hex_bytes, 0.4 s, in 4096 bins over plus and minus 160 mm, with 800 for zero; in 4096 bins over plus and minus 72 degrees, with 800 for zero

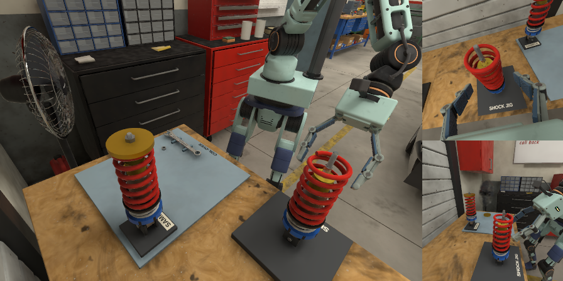R 275 320 348, -48 72 -50, -71 1 70, 108. Base. Camera 552, 3 59 81, 100 -5 0

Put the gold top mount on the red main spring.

7B7BCD70F7778F587C378800800800
